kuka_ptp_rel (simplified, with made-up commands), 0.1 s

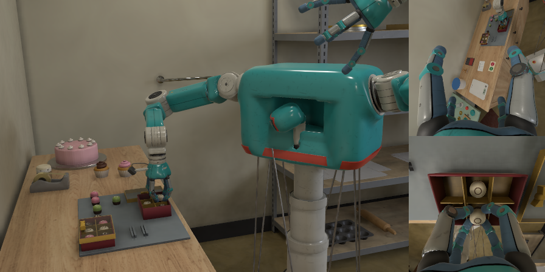R joints 19 76 -38 122 -111 80 36, 324 -395 54, 0 0 -100, -99 -16 0, 24, tips 0 -17 123, 20 0 123, 0 20 123, -19 0 123. L joints 84 62 -22 73 -62 96 -118, 497 255 579, 21 -79 -58, -97 -26 1, 126, tips 0 73 123, 73 0 123, 0 -73 123, -73 0 123. Torso joints 484. Base. Camera 1335 607 601, -76 -60 -23, -61 79 -3

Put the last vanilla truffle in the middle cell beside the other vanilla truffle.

R: GRIP(25.6)
R: SET_thumb({thumb_x 0.0, thumb_y -1.6, thumb_z -0.1})
R: SET_index({index_x 1.7, index_y 0.0, index_z 0.1})
R: SET_middle({middle_x 0.0, middle_y 1.7, middle_z 0.0})
R: SET_ring({ring_x -1.5, ring_y 0.0, ring_z 0.0})
